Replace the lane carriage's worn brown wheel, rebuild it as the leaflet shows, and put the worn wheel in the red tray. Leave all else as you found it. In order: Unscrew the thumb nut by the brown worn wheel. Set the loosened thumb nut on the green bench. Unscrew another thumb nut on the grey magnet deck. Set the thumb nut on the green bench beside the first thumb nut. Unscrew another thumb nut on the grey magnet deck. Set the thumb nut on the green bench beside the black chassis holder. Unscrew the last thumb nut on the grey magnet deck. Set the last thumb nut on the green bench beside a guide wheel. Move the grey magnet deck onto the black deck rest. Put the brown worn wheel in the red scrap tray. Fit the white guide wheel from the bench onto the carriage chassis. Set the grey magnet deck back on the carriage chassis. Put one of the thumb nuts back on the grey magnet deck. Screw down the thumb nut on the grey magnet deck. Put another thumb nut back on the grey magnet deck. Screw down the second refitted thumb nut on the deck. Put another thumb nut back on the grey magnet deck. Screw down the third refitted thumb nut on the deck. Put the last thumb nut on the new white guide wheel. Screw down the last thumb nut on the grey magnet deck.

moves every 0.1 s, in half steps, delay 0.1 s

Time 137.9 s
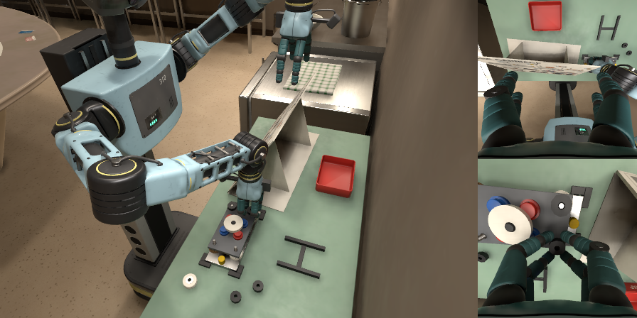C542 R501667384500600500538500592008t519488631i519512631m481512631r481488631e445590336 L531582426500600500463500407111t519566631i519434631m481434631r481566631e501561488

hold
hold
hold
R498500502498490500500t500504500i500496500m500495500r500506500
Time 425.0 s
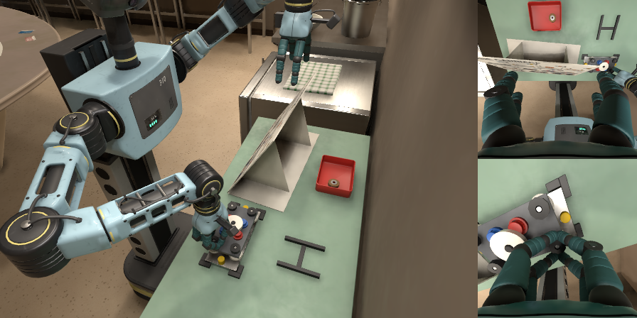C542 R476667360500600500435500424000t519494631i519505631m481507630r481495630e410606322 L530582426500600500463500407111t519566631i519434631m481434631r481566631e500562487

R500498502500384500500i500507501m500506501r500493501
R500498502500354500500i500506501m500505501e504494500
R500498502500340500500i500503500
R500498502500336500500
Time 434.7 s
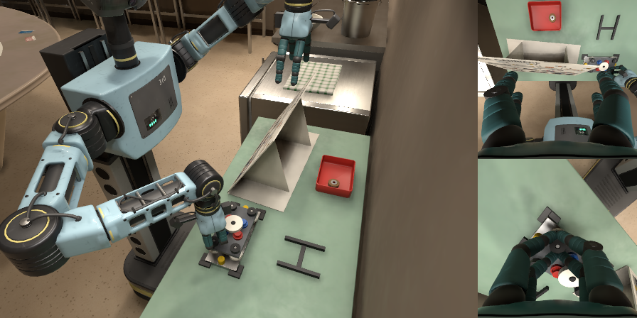C542 R476667360500600500484500599000t518493631i519505631m481507631r481495631e410605322 L530582426500600500463500407111t519566631i519434631m481434631r481566631e500561487

R500498502500654498500t500512494m500480489
R498498502500654498500m500481490
R498498502500654498500
R498498502500654500500e504498500
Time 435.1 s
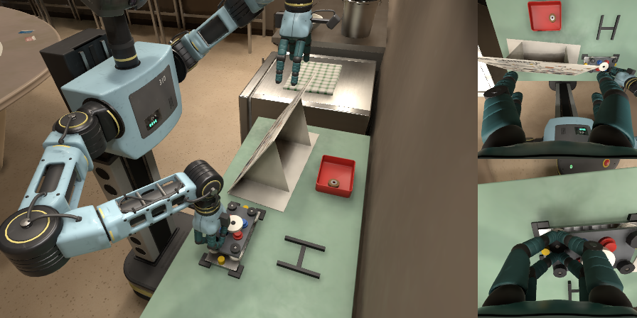C542 R476667360500600500561500579000t519494630i519505631m481506631r481495630e410605322 L530582426500600500463500407111t519566631i519434631m481434631r481566631e500561487

R500498502500654500500r500516491
R500498502500654500500
R500496502500654498500
R498496502500654498500
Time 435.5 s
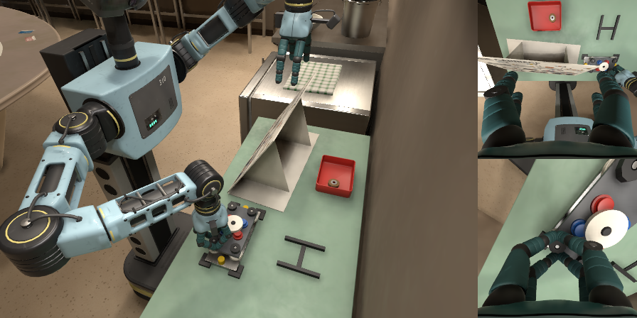C542 R476667360500600499599500510000t519494630i519505631m481506631r481495630e411605322 L530582426500600500463500407111t519566631i519434631m481434631r481566631e500562487

R498498502500652498500e500500500
R498498502500652500500
R498498502500646500500
R498496502500608500500
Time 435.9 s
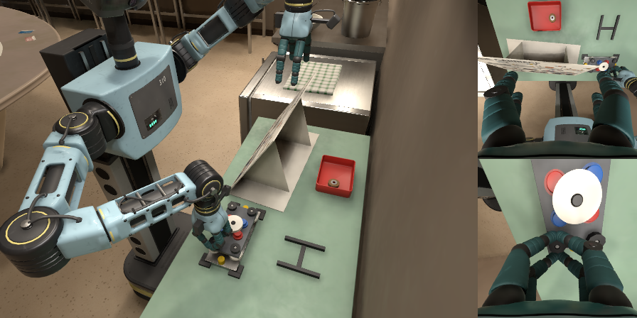C542 R476667360500600500576500435000t519494630i519505631m481506631r481495630e410605322 L530582426500600500463500407111t519566631i519434631m481434631r481566631e500562487

R500496502500566498500
hold
Rt500510496i500484492m500484492r500514493
R498498502500502500500t500508497i500487494m500486494r500511495
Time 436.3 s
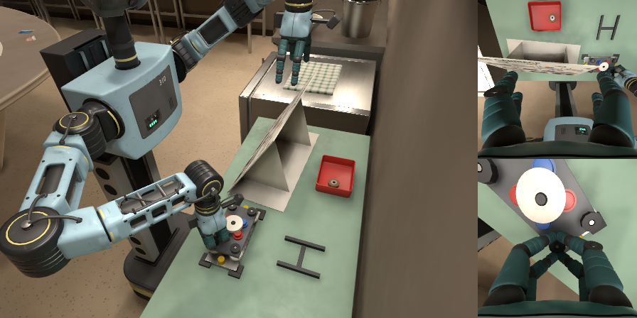C542 R476667360500600500547500412000t519494630i519505631m481506631r481495630e410606322 L530582426500600500463500407111t519566631i519434631m481434631r481566631e500562487

Rm500486493
Rt500506497i500492495m500490495r500508496
R498496502t500502499i500499498m500497498r500502499
R498492502500496500500t500493500i500508500m500507500r500493500
R500480502500476500500t500482501i500519501m500518500r500481501
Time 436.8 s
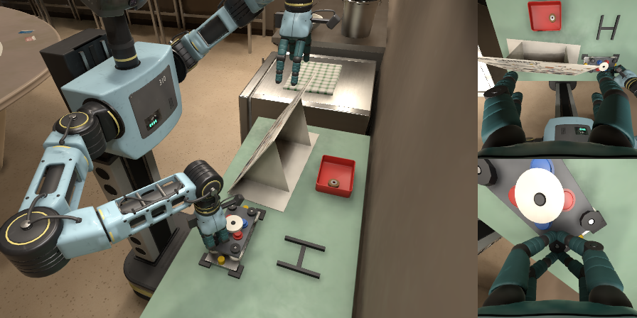C542 R476667360500600500547500412000t519492631i519507630m481508631r481494630e410606322 L530582426500600500463500407111t519566631i519434631m481434631r481566631e500562487

R498468500498450500500t500483500i500519500
R494470492494422506500t500488500i500515500r500486500e508486500
R493480484490404510500i500506500e510486500
R491494480486400511500t500499500
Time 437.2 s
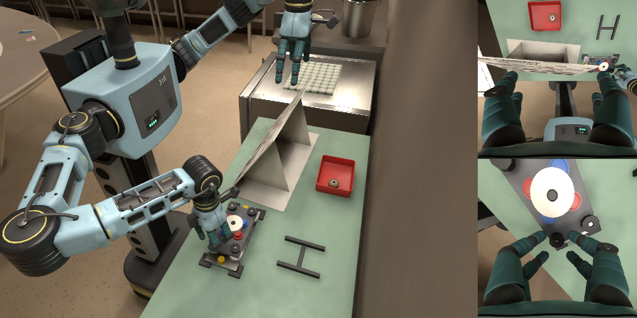C542 R476663359499600497573499432033t519475631i519525631m481524631r481476631e410604322 L530582426500600500463500407111t519566631i519434631m481434631r481566631e500562487

R493506480486406509500r500499500
R497518486488420506500
R500526492494436504500
R502524498496460502500
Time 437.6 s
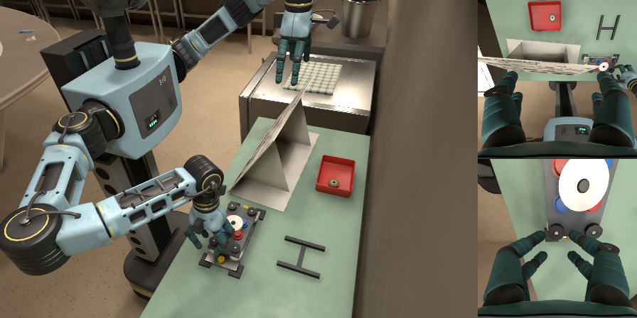C542 R475665356497599490596500471033t519475631i519525631m481525631r481475631e411604322 L530582426500600500463500407111t519566631i519434631m481434631r481566631e500562487

R502514500498478500500
R500506502
hold
hold
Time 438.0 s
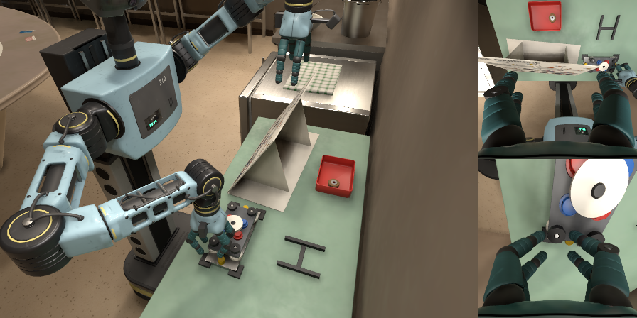C542 R475667355498599489598500481033t519475631i519525631m481525631r481475631e411605322 L530582426500600500463500407111t519566631i519434631m481434631r481566631e500562487

hold
Rt500511500i500494500m500489500r500511500
R498498504
R496498504t500505500m500495500r500505500
Rt500499500i500494500m500496500r500504500
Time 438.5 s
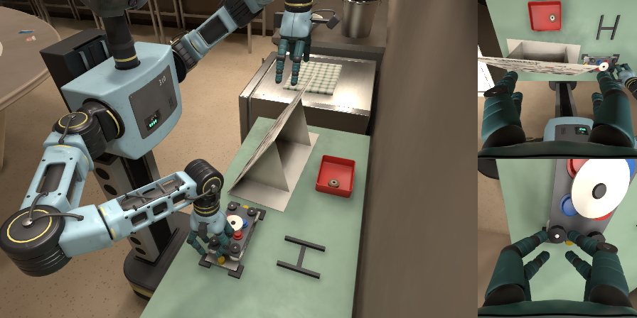C542 R475667356498599489598500481024t519481632i519521632m481517631r481483631e411605322 L530582426500600500463500407111t519566631i519434631m481434631r481566631e500562487

R498500504500512500500t500511495i500483494m500486494r500514494
R494500504500532500500t500522490i500469485m500472485r500528485
R490500506500552500500t500526488i500465480m500468481r500531481
R490498506500564500500t500526487i500463478m500475483r500524484
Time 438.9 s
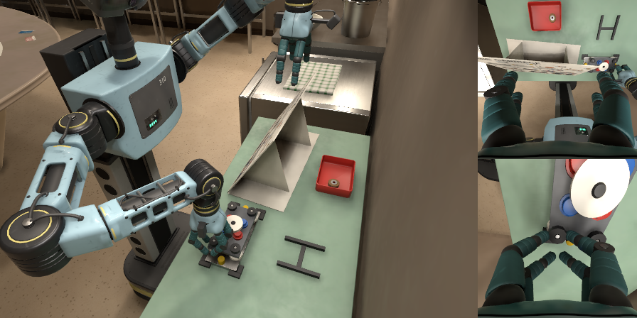C542 R475667356497599489596500472020t519483630i519519631m481505627r481495627e411605322 L530582426500600500463500407111t519566631i519434631m481434631r481566631e500562487

R490498508500570500500t500524488i500464479m500477485r500522485
R490498508500572500500t500523489i500465480m500478486r500522486
R490498508500572500500i500466480m500479486r500521486e504496500
R492498508500572500500t500522490i500466481m500480487r500520487
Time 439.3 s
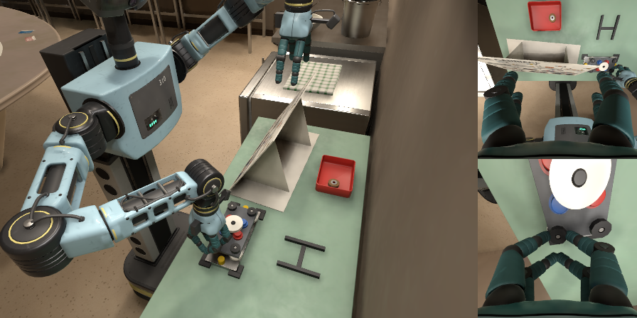C542 R473667356494599491580499440019t518484630i519518631m481505627r481495627e411605322 L530582426500600500463500407111t519566631i519434631m481434631r481566631e500562487

R492498510502572500500
R492498510502572500500t501522490i500467482r500520488
R494498512500574500500
R494498512500574500500
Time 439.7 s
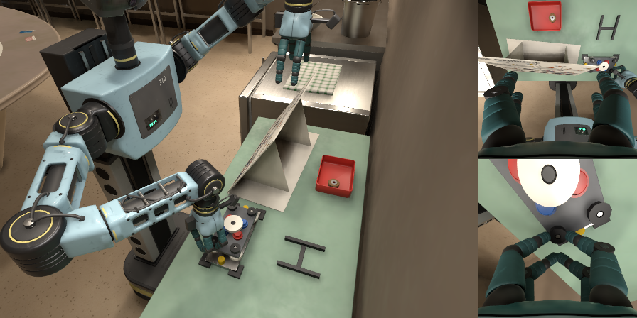C542 R472667358491599495552500415018t517484630i519518631m481505627r481495627e411605322 L530582426500600500463500407111t519566631i519434631m481434631r481566631e500562487

R496498512500574500500
R496498512500574500500
R498498512500574500500
R498498512500574500500
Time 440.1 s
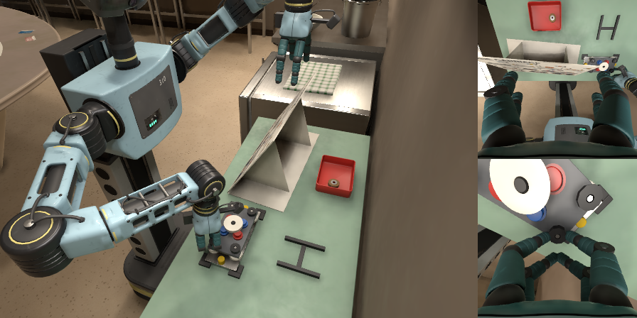C542 R471667359490599498517500401019t517483630i519519631m481505627r481495627e411606322 L530582426500600500463500407111t519566631i519434631m481434631r481566631e500562487

R502498512500562498500t502521490i499468482m500481488r500519488
R504498508500542500500t501520491i499470483r500519489
Rt502519491i499471484m500482489r500518489
R502498502500496500500t502519492i499472485r500517490
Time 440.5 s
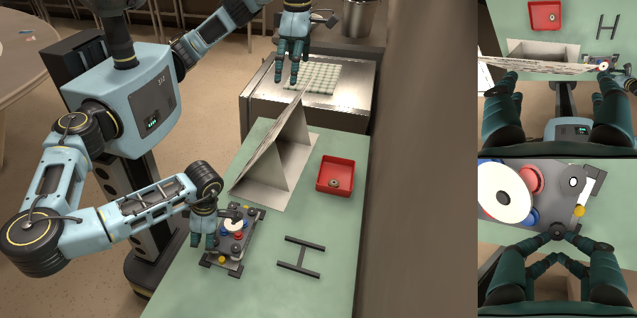C542 R470667361489599501486500401016t517484630i519517630m481505627r481495627e411606322 L530582426500600500463500407111t519566631i519434631m481434631r481566631e500562487

R504498500i498472485m500483490
Ri498472485
Ri498472485
Ri498472485
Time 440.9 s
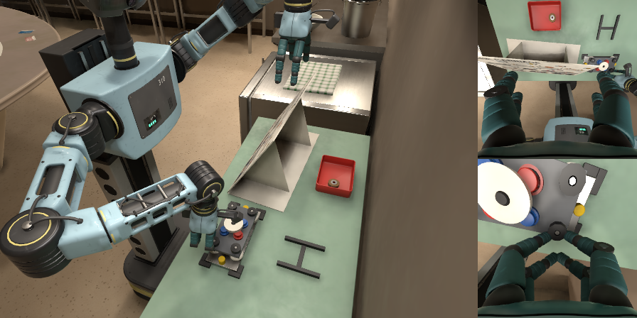C542 R470667360489599501489500401016t517485630i519517630m481505627r481495627e411606322 L530582426500600500463500407111t519566631i519434631m481434631r481566631e500562487

Ri498472485
R508498502500502498500t501513495i498479491m500487493r500512493
R508496502t500504499i499494498m500496498r500504498
R508494502t500499500i500501500m500501500r500499500
Rt500497500i500503500m500503500r500497500
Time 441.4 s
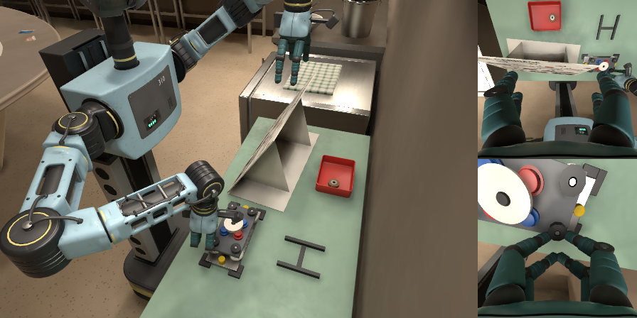C542 R471667361489599501489500401019t517483631i519518631m481506627r481493627e411606322 L530582426500600500463500407111t519566631i519434631m481434631r481566631e500562487

R506492500500498498500t501495500i500505500m500507501r500493501
R506488500498488498500t501492500i500507500m500513502r500488502
R504480498498478500500t502492500i500507500m500514503r500487503
R502474498498470500500t501497500i500502500m500511503r500489503
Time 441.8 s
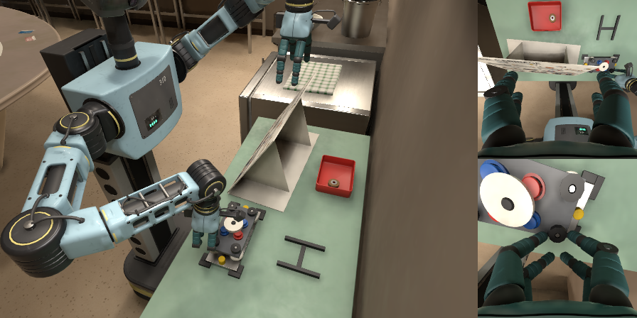C542 R472666360490599501493500400034t518475631i519525631m481516629r481484629e412606322 L531582426500600500463500407111t519566631i519434631m481434631r481566631e500562487

R504472496500462500500m500507502r500492502
R504480494500438500500m500504501
R504492490500418498500
R504506490500418498500m500502500
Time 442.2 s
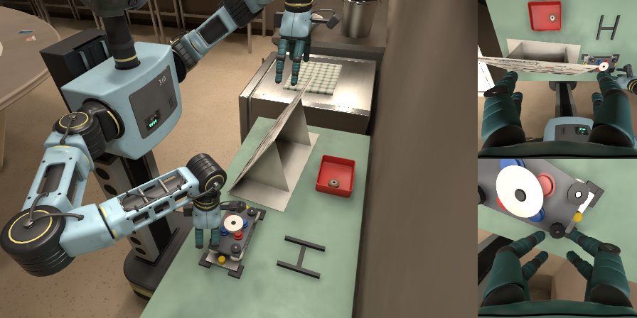C542 R473662359490599498521500402034t518475631i519525631m481523631r481476631e412605322 L530582426500600500463500407111t519566631i519434631m481434631r481566631e500562487

R502516492500432498500
R502522494498448500500
R502524496498460500500
R500518500498474500500
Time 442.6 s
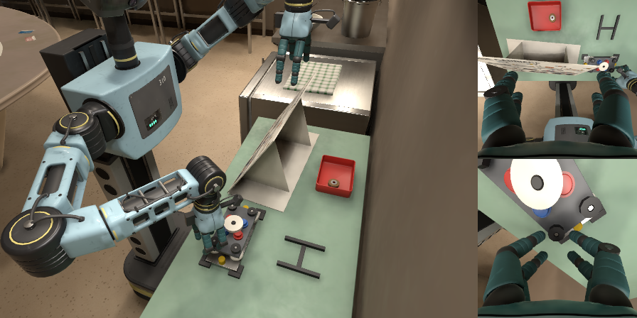C542 R473665358492600494551499414034t518475631i519525631m481524631r481476631e412606322 L530582426500600500463500407111t519566631i519434631m481434631r481566631e500562487

hold
R498504502500494500500
hold
hold
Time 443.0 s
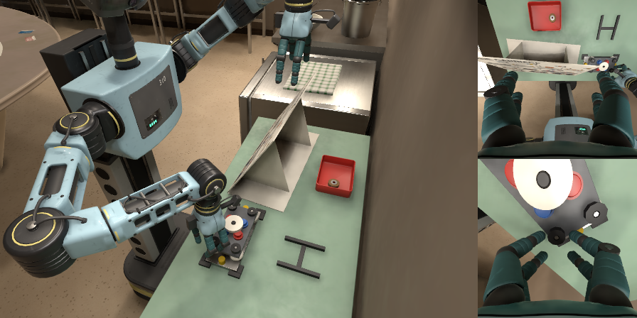C542 R473667357492599494557499418034t518475631i519525631m481524631r481476631e412607322 L530582426500600500463500407111t519566631i519434631m481434631r481566631e500562487

hold
R496500502t500507500i500493500m500493500r500506500
R494500500t500503499i500496499m500496499r500504499
Rt500512496i500481494m500481494r500519494
R496498502502500500500t500504500i500495500m500496500r500504500
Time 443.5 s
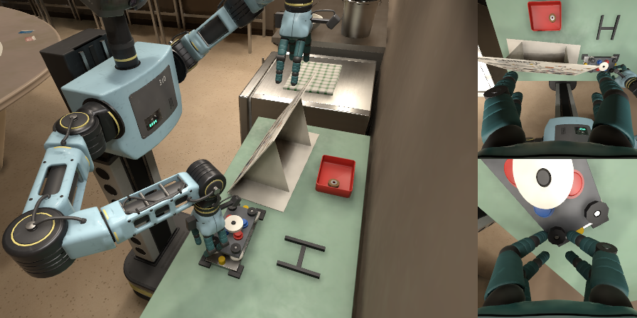C542 R473667357492600494557499418023t518480630i519519630m481518630r481482630e411607322 L530582426500600500463500407111t519566631i519434631m481434631r481566631e500562487

Rt500498501i500502501m500498501r500502501
R498498502500502500500t500498501i500501501m500503503r500497503
R496500504500518500500t500511496i500482493m500485494r500514494
R496500506500534500500t500523490i500466482m500469482r500531482e504492500
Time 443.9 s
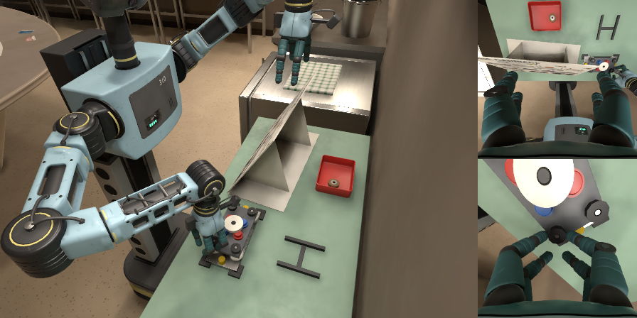C542 R473667357492600495555500417022t518480630i519518631m481513630r481487630e411607322 L530582426500600500463500407111t519566631i519434631m481434631r481566631e500562487

R496498510500548502500t500529485i500459473m500462473r500537473
R496498510500552502500t500527486m500472479r500528479
R496498508500540502500t500527486i500460473m500472479r500528479
Rt501527486r500528480
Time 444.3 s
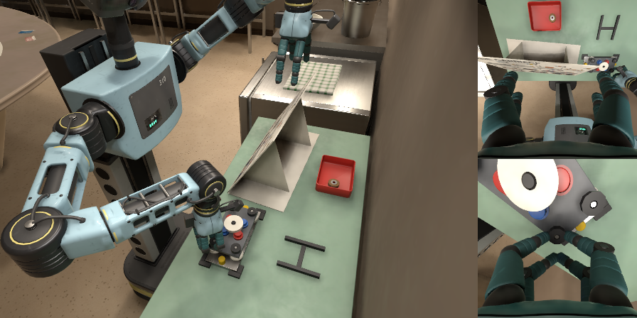C542 R472667358490599497534500406018t517482630i519517630m481505626r481495626e412606322 L530582426500600500463500407111t519566631i519434631m481434631r481566631e500562487

hold
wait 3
R498496502t501514494i500477489m500484491r500515491
Rt499500500i500499500m500499500r500500499
R498494502t500498500i500502500m500502500r500498500
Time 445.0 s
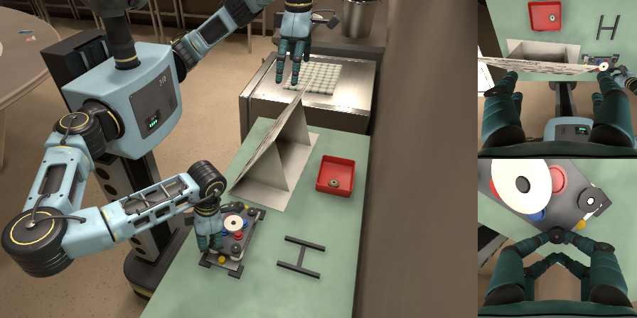C542 R472667358490599497530500405020t517482630i519517630m481505627r481494627e412606322 L530582426500600500463500407111t519566631i519434631m481434631r481566631e500562487

R498490504t500496500i500504500m500504500r500496500
R498472504t501489500i500510500m500516502r500485502
R498448502t502475501i500525500m500530504r500471504
R496414500500500498500t501467501i500534500m500541504r500459504
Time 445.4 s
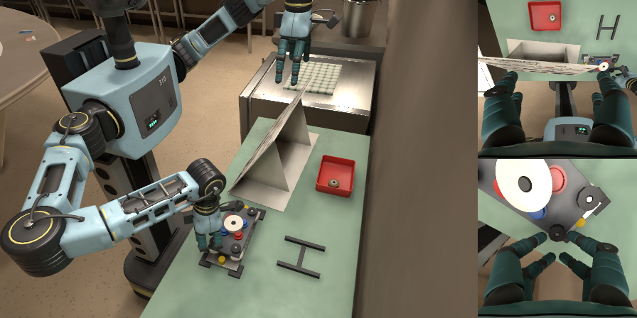C542 R472664358490599497529500404041t517470630i519527631m481518629r481482629e411605322 L530582426500600500463500407111t519566631i519434631m481434631r481566631e500562487

R490388498500500496500t501466501i500539500m500545502r500455503
R474372489502500488500m500535500r500465500
R461374483505500482500t501487499i500516499
R463408483505500482500
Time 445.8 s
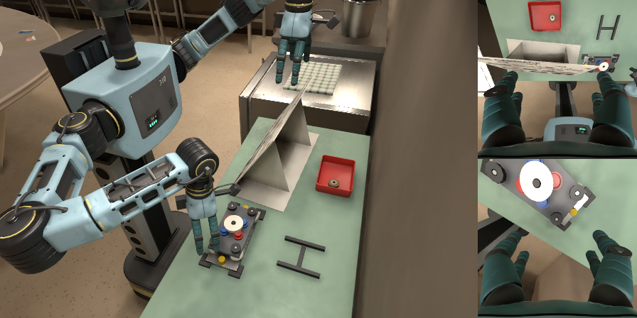C542 R470646357495600498529500404112t518436631i519564631m481562632r481438632e406601321 L530582426500600500463500407111t519566631i519434631m481434631r481566631e500562487

R474446489r500496499
Rt500499500
hold
hold
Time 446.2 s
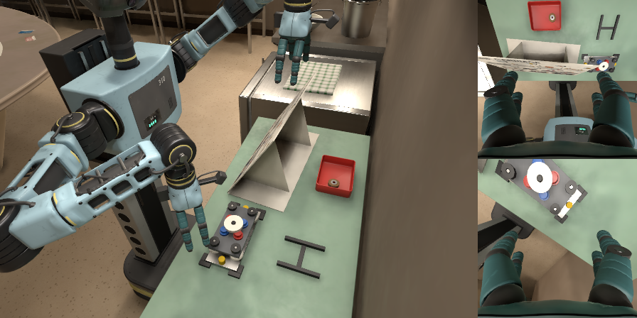C542 R467640356500600500529500404112t519434631i519566631m481566631r481435631e400599321 L530582426500600500463500407111t519566631i519434631m481434631r481566631e500562487

hold
hold
hold
R498498502
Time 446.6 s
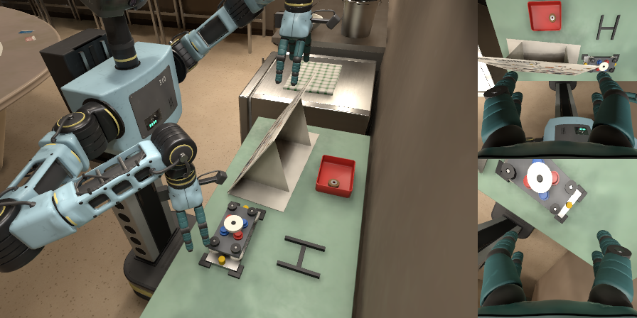C542 R467640356500600500529500404112t519434631i519566631m481566631r481434631e400599321 L530582426500600500463500407111t519566631i519434631m481434631r481566631e500562487

R498498502
hold
hold
hold
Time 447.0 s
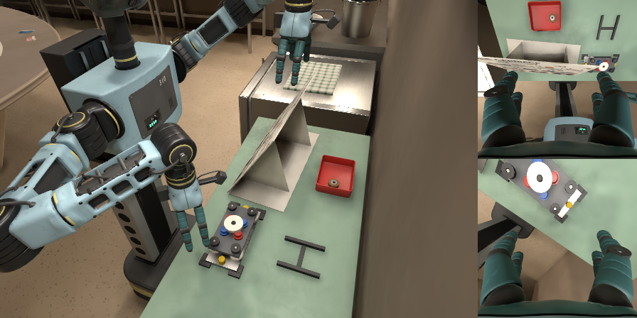C542 R467639355500600500529500404112t519434631i519566631m481566631r481434631e400599321 L530582426500600500463500407111t519566631i519434631m481434631r481566631e500562487

hold
hold
hold
hold
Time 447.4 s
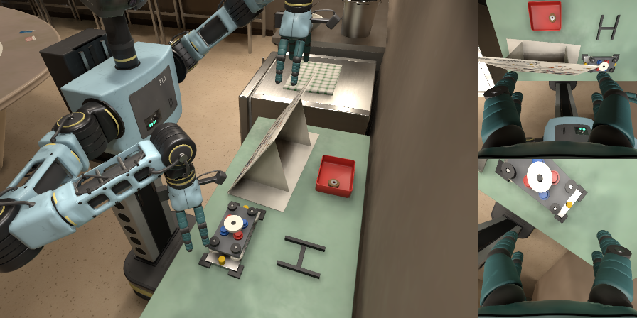C542 R467639355500600500529500404112t519434631i519566631m481566631r481434631e400599321 L530582426500600500463500407111t519566631i519434631m481434631r481566631e500562487

done
